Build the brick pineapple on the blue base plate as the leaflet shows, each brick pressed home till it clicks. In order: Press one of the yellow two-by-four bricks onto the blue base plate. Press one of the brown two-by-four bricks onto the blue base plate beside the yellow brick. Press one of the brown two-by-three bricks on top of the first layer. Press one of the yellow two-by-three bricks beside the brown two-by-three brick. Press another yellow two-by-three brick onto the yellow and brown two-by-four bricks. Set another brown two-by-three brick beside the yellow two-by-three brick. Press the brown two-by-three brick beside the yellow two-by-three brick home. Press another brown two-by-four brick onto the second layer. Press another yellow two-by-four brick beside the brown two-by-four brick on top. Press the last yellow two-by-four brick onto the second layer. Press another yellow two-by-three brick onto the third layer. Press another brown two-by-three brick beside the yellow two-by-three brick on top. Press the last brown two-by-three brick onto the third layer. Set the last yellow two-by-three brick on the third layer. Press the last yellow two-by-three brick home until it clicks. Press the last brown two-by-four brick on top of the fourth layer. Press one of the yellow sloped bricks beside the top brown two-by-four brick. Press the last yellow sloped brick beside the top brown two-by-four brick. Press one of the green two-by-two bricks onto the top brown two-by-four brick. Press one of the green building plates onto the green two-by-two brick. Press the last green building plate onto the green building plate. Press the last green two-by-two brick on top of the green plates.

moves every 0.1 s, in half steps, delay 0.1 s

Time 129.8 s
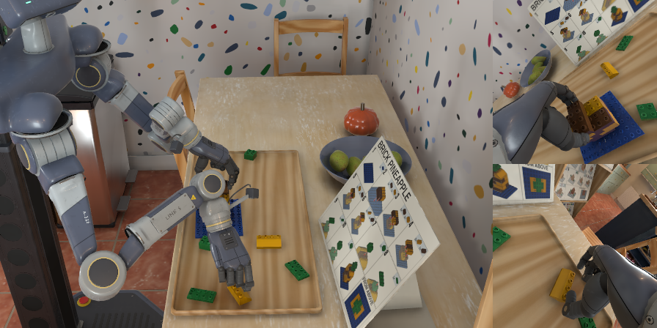C532 R492735495500600500546500411027t516518606i516576608m506543574r490540566l479539560e424702467 L477717567500600500400500496057t515490625i523419625m506418625r490457556l478458551e438712628

hold
hold
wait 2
R498498503
hold
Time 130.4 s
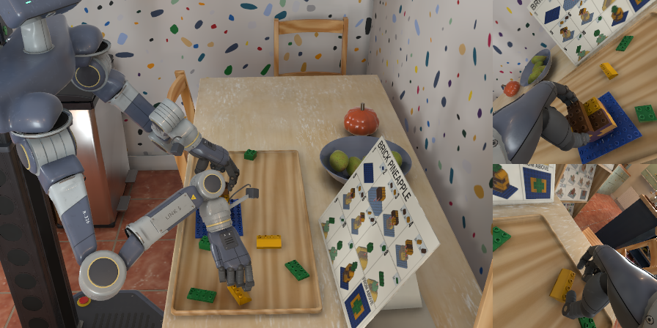C532 R492735495500600500546500411027t516518606i516576608m506543574r490540566l479539560e424702467 L477717567500600500400500496057t515490625i523419625m506418625r490457556l478458551e438712628

R498498503
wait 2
Lt502458489i499523496
Rt500499501i500501502m500500501
Rt501495508i500507510m499501512
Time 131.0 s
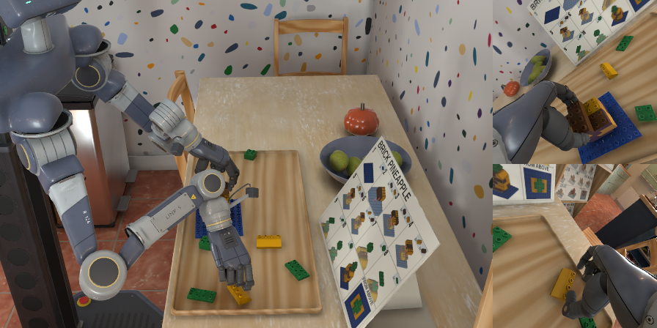C532 R492735495500600500546500411027t516518606i516576608m506543574r490540566l479539560e424702467 L477717567500600500400500496057t515490625i523419625m506418625r490457556l478458551e438712628

Rt502486515i502518516m499514534
Rt498477515i504524513m499537546
Rt499477508i507519506m501557536
R499498502i504507501m501547515
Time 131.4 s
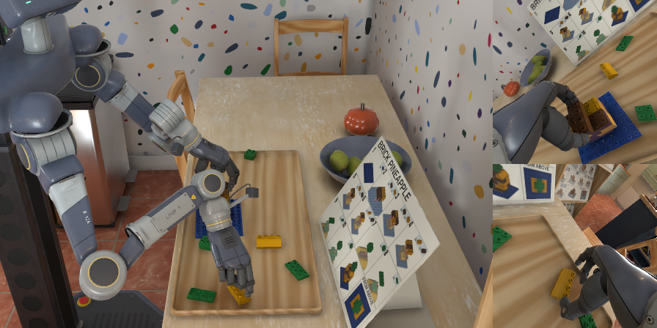C532 R492735495500600500546500411059t517503622i518596624m505557610r490540566l479539560e424702467 L477717567500600500400500496057t514491624i523419625m506418625r490457556l478458551e438712628

Rt499494499i503503500m501526502
Rm501510499
hold
hold
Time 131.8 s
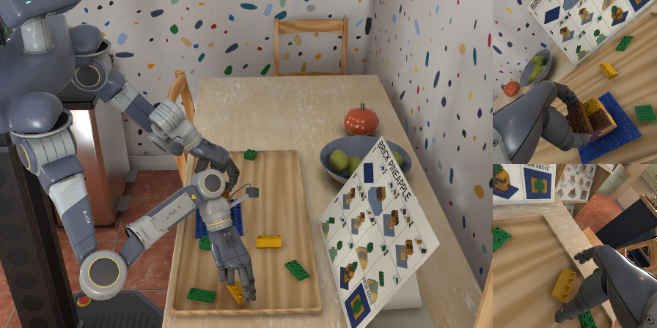C532 R492735495500600500546500411096t515488623i523604625m506605626r490540566l479539560e424702467 L477717567500600500400500496057t514491624i523419625m506418625r490457556l478458551e438712628

Rt500509501i501495501m500491500 L501508506496498499500
Ri501495501m500490500 L503516510494496498500
Ri500497500m500495500 L499512504
Ri500502499m500497500 L497504498
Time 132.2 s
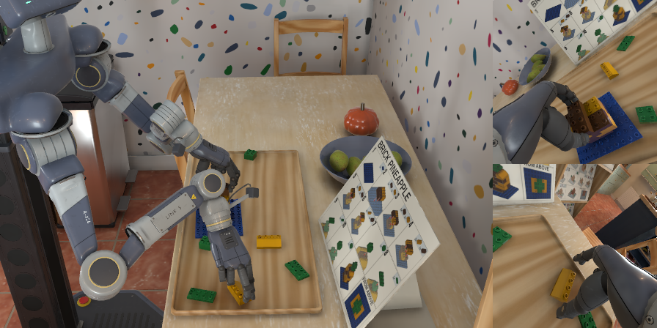C532 R492735495500600500546500411085t515497624i524596627m507598625r490540566l479539560e424702467 L478719568501600498400501494057t514491624i523419625m506418625r490457556l478458551e436714629

L500504500
Rt500501500i500506498m499500500 L502508504
Rt500508501i500505499m500497500r500500499l500500499 L500520503
Rt500501500i500505498m500499500r499500500l501500500 L497530500
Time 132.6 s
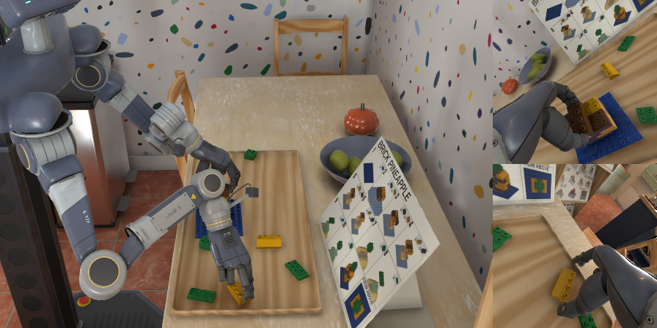C532 R492735495500600500546500411083t515497624i523596627m506596625r490540566l479539560e424702467 L478719568501600497400501494057t514491624i523419625m506419625r490457556l478458551e435714629

Rt500498500i501502499r500500501l500500501 L497530500
Ri501501499m500501500r500500501l500500501 L497522500
Rt500498500 L497512500500500503500
Ri500504498 L496502499
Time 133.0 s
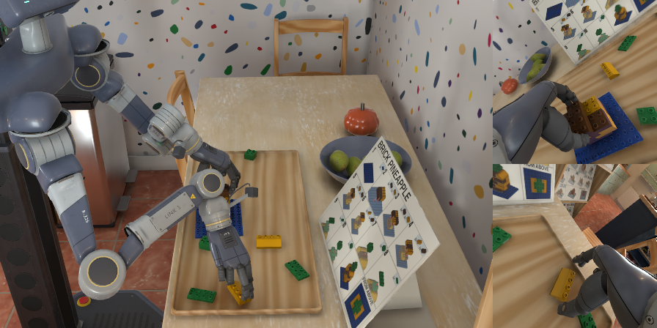C532 R492735495500600500546500411083t515498624i524595627m506596625r490540566l479539560e424702467 L478721568502600497400502493057t515492624i523420625m506419625r490457556l478458551e434715630

Ri500504498 L496500499
Rt500505501i500506499m500498500l500500499
Rt500516501i500501500m500492500r500500497l500500498
Rt501527500i500493501m500487499l501500497
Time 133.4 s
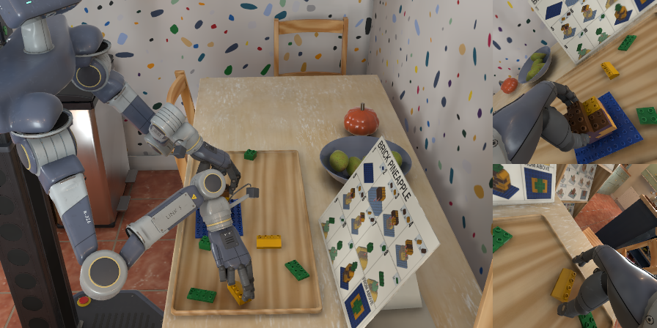C532 R492735495500600500546500411081t515500625i524598627m506595625r490540566l478539560e424702467 L478720568501600497400501493057t515491624i523420625m506419625r490457556l478458551e435715629

Rt500497499i500502499m500498500r500500501l501500501 Lt503467494i499517498m500515497
R497502500t500496499i500503498m500495500r500500502 Lt501488499i500506499m500505499
R496508499t499499499i500503498m500495500 L497500500t500501500i500499500m500499500
R498526499t500501499i500498499m500495500 Lt500502500i500498500m500498500
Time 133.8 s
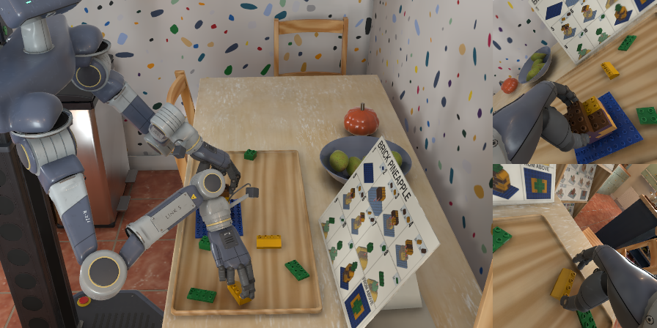C532 R492735495500600500546500411068t515508625i523598626m506586625r490540566l479539560e423703467 L478720568501600497400501493059t515492624i523418625m506418625r490457556l478458551e435715629

R498544499t500503500i500496500m500495500 L497496500t500503500i500497500m500498500
R497532500t500503500i500496500m500495500 L497478500t500504500i500497500m500497500e520486499
Rt501500500i500495500m500499500 L498460506500502500500t500509500i500488500m500488500r500500503l501502502
R499504502i500496500 L509462533501512498500t500506500i500490500m500488500r500501504l501503503
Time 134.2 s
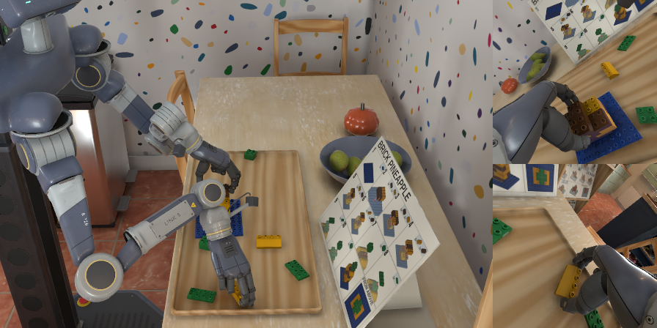C532 R492741495500600500546500411065t515508624i523593626m506583625r490540566l479539560e421705468 L478717568501600497400501494067t515497624i523414625m506414625r490457556l478458551e438712629

Ri500496500 L517480563501522498500t500503500i500495500m500494500r500502507l500501504
Ri500495500 L523496592500526500500t500499500m500501500r500501504l500501503
R498498503500500500500t500501500 L526504609500524500500r500499503
Ri500496500m500499500 L528510613500520500500r500500502l500500502e434516563
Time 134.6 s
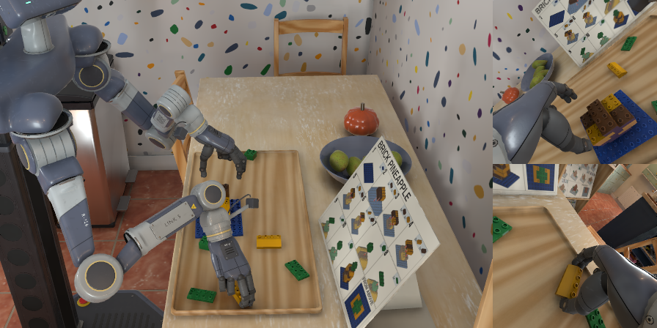C532 R492742495500600500546500411064t515507624i523588625m506584625r490540566l479539560e421705468 L482714580501600498400501507080t515501624i523406625m506405625r490459562l478460555e433714638

Ri500495500 L529514611503518500500t500499500l500500502
L529518611503516500500
Ri500495500 L528522610500516500500r500501501l500500502
Rt500516500i500494500m500493499r500500499l500500499 L528528610500516500500r500501501
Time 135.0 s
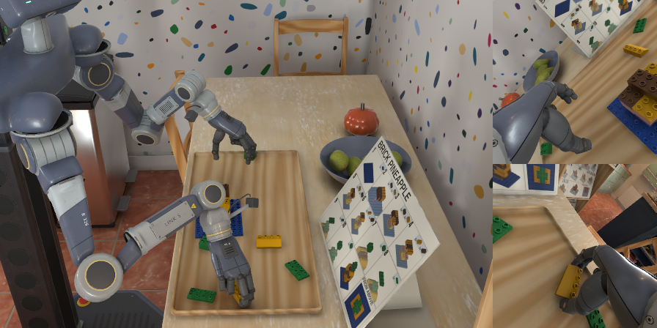C532 R492742495500600500546500411062t515506624i523583626m506583625r490540566l479539560e421705468 L489718607500600498403501523078t515500624i523407625m506407625r490459564l478461558e416718651

R497494500t502532496i499487499m500486497r500500497l500500497 L528532610503516500500r500500501l501500502
R497474500t503544490i498480497m499480495e512488494 L527536607503516500500r500500501e473494528
R499456504500498500500r500500497l501500497e519480491 L525540603503516500500
R495452528500484500500t503543489i499478496m499478494r500500497l501501497 L522542594501514498500
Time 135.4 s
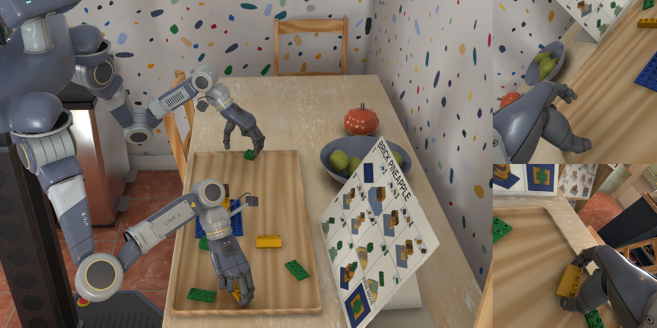C532 R492740495500600500546500411057t515510625i523582626m506582625r490540564l479539558e422704468 L495724628500600499406500533078t515500624i523407625m506407625r490460566l479461560e411718655

R487458557500470500500r500500497 L520542580501512498500
R481458582500462500500r500500497l500500498 L515536559501508498500
R481456597500456500500r500500497l500500498e543484515 L508526537
R479456603500456500500e551480521 L502512518
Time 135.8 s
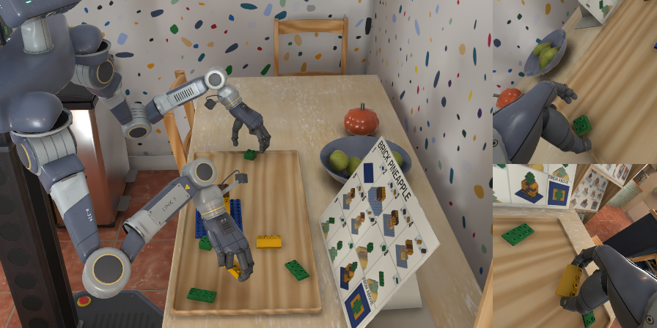C532 R490730506500600500562500422057t515510625i524582626m506582625r490540560l479540554e427701468 L500733646500600499409500542078t515500624i523407625m506407625r490460566l479461560e408716658

R478460604500458500500i498478496r500501498l500501498e554480531 L499502504
R478462604500458500500e554482541
R480466605502458501500e554482548 L498500499502500501500
R478470607502458501500r499501499l500501499e552482551
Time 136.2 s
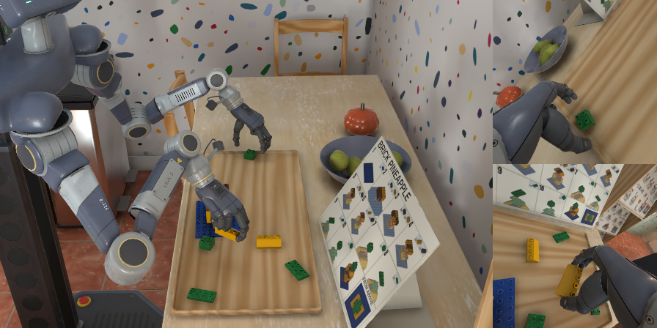C532 R486721529500600499584500446057t515510625i523582625m506582625r490541558l479540552e439697475 L500735648501600500409501542078t515500624i523407625m506407625r490460566l479461560e408716658

R478472607500458500500e550482557
R477478609500456500500e545482558
R478482607503454500500r500501499e539482556
R479490600503456500500e530484551
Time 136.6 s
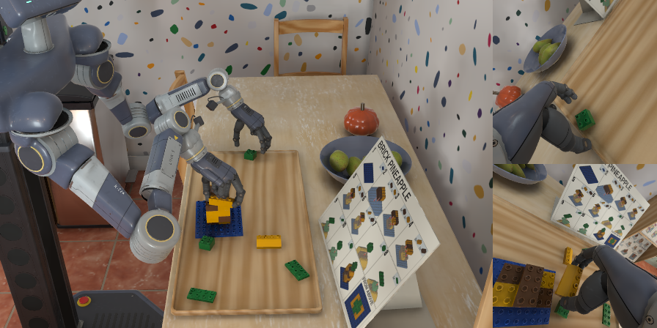C532 R481715556500600499598500480057t515510625i523582625m506582625r490542557l478541551e452692491 L501735648500600500409500542078t515500624i523407625m506407625r490460566l479461560e408716658

R481496587500460500500e524486546
R486500566500474500500e516490536
R492502543503488500500
R495502521
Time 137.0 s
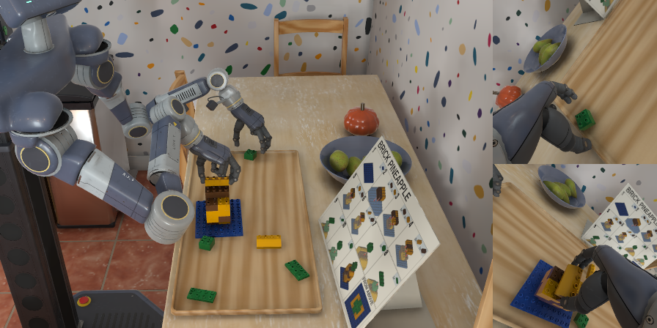C532 R478714574500600499600500505057t515510625i523582625m506582625r490542556l478541551e456689500 L501735648500600500409500542078t515500624i523407625m506407625r490460566l479461560e408716658

R497500505
hold
hold
hold
hold
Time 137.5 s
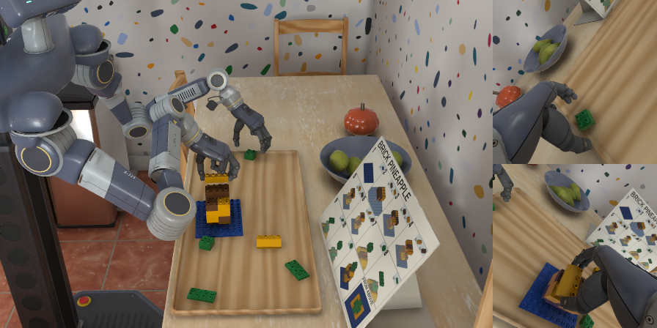C532 R477715576500600500600500505057t515510625i523582625m506582625r490542556l478541551e456690500 L500735648500600500409500542078t515500624i523407625m506407625r490460566l479461560e408716658

R498498496 L498498496
R499498494
hold
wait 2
R497506500499498502500 Lt500491500i500508500m500508500
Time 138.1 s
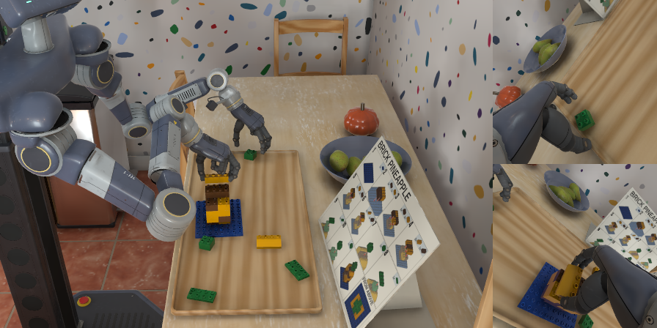C532 R478714575500600500600500505057t515510625i523582625m506582625r490542556l478541551e456690500 L500735648500600500409500542078t515500624i523407625m506407625r490460566l479461560e408716658

R498512499 Lt500487500i500512500m500512500
R497518498 Lt500488500i500511500m500511500
R498522496 Lt501491500i500504500m500504500r500500499l500500499
R498522496 Lt500499500i500502500m500502500r499500500l500500499
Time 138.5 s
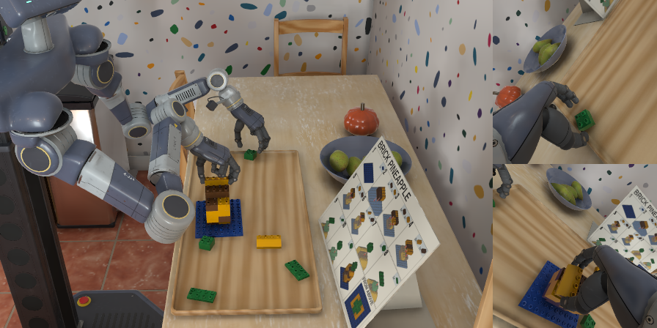C532 R477718575499600499600501506057t515510625i523582625m506582625r490542556l478541551e455691499 L500735648500600500409500542054t515487624i523418625m506419625r490460566l479461560e408716658

R498514496 Lt501492499i500505499m500505499r500500499
R502508497 Lt501479496i499513498m500512497r500500497l500499498
R504506498 Lt500502500i501500500m501500500r500500501l500500501
R501506498 Lt499509501i501496501m500496501
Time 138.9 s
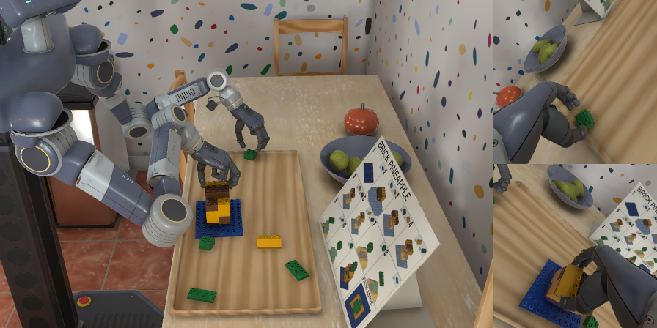C532 R478720575499600499600501506057t516509625i523581625m506581625r490542556l478541551e454693498 L500735648500600500409500542032t516474623i523427624m506426624r490460564l479461558e408716658

R497510498t502543488m500480495r500501500 Lr500500502
R497510498 Li500498500
hold
hold
hold
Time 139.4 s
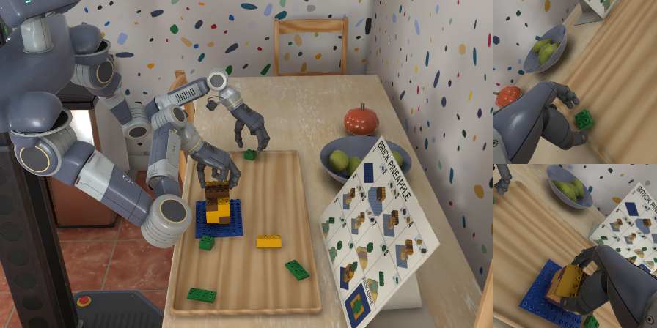C532 R478721575499600500600501506057t515509624i523581625m506581625r490543556l478541551e454693498 L500735648500600500409500542050t515486624i524421625m506421625r490460566l479461560e408716658

R497522498
R497532498
R497530498
R497524498
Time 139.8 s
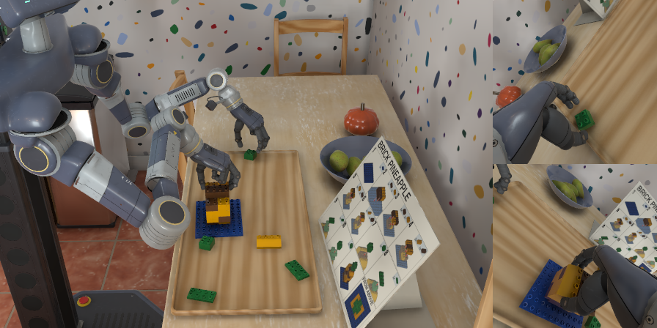C532 R478722575500600500600500506057t515509624i523581625m506581625r490543556l478541551e453694498 L500735648500600500409500542051t515486624i524421625m506421625r490460566l479461560e408716658

R497512498
R497502498e506494499
R497500498
hold
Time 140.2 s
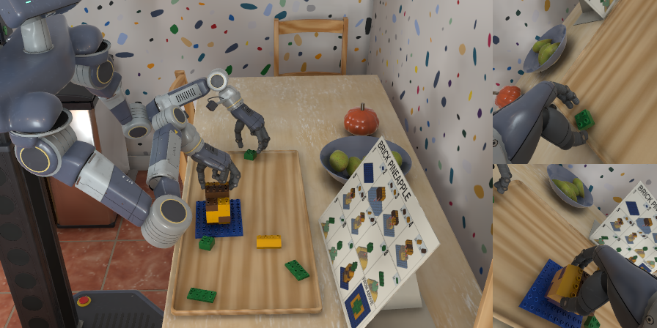C532 R478721575499600500600501506057t515509624i523581625m506581625r490543556l478541551e454693498 L501735648500600500409500542051t515486624i524421625m506421625r490460566l479461560e408716658

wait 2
Rt502534494i499484498m500485497 L498498499
R497500498t500512499i500495499m500495499
Rt500499500i500501500m500501500
R497496498t500498500i500502500m500502500
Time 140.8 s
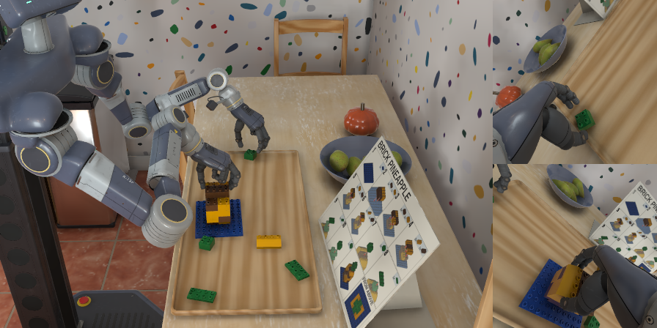C532 R478721575499600499600501506059t516508624i524582625m506582625r490543556l478541551e454693498 L500735648500600500409500542051t515486624i524421625m506421625r490460566l479461560e408716659

R497474498t500497500i500503500m500503500
R501450496t500496500i500503500m500503500
R518450481500502500500t500491500i500511500m500511500r500499502l500500503
R538466460500504500500t500491500i500511500m500511500r500498506l500499503
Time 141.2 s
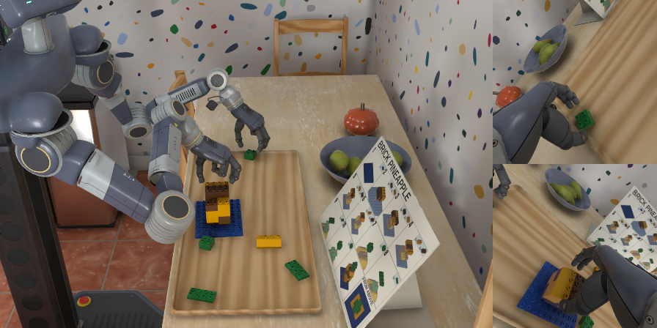C532 R479714573499600499600501506071t516502624i524589625m506588625r490543557l478541552e456690498 L500735648500600500409500542051t515486624i524421625m506421625r490460566l479461560e408716659

R557488440500504500500t500494500i500507500r500499504l501498506e489488443
R569506426500504500500t500499500e478496431
R571524423501504498500r500500502l500500503e468508434
R569536426501504498500l500500502e464516443
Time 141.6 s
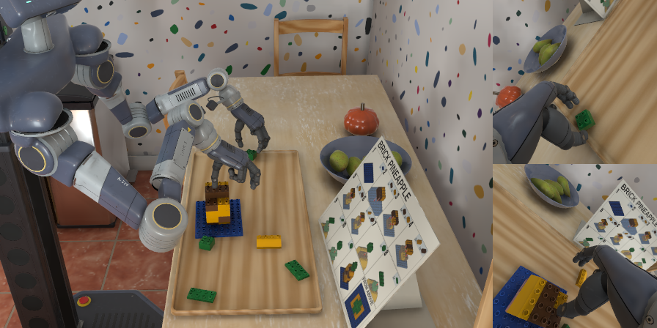C532 R491713561499600499600501503084t515497624i524596625m506596625r490541561l479539557e453688489 L501735648500600500409500542051t515486624i524421625m506421625r490460566l479461560e408716658

R566548431r500500502e462518454
R561558438501504498500r500500502e462520464
R551564445r500500502l500500501e467522474
R541562456
